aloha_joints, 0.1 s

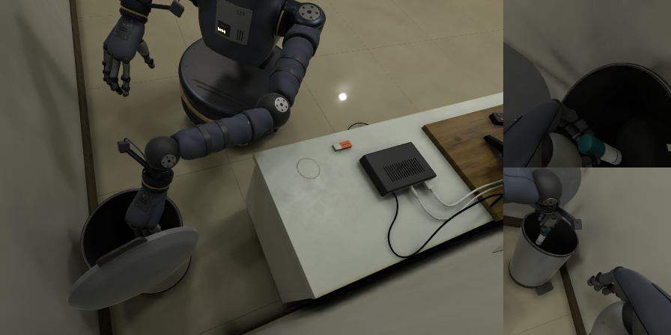R joints 104 36 -77 117 74 -98 78, 487 -92 534, 0 0 -100, 100 0 0, 96, tips 15 -12 123, 21 106 124, 4 106 125, -13 107 122, -28 104 102. L joints 79 9 -66 47 45 -69 32, 762 95 361, -1 6 -100, -100 6 1, 16, tips 15 -31 124, 21 -64 126, 4 -59 125, -12 -56 122, -27 -58 110. Torso joints 77. Camera 883 343 1050, -49 -10 -86, -41 90 13
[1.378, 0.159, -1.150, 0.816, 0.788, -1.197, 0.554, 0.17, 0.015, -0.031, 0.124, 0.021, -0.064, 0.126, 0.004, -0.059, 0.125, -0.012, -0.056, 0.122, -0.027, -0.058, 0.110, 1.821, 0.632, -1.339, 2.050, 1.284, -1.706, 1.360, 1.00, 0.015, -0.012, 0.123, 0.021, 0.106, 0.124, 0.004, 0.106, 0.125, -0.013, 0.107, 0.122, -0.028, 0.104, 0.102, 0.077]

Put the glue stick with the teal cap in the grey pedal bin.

[1.333, 0.101, -1.197, 0.686, 0.797, -1.067, 0.527, 0.01, 0.016, -0.046, 0.119, 0.020, -0.053, 0.122, 0.004, -0.054, 0.123, -0.012, -0.057, 0.122, -0.027, -0.059, 0.110, 1.821, 0.633, -1.339, 2.050, 1.284, -1.705, 1.360, 1.00, 0.015, -0.012, 0.123, 0.021, 0.106, 0.124, 0.004, 0.106, 0.125, -0.013, 0.107, 0.122, -0.028, 0.104, 0.102, 0.077]
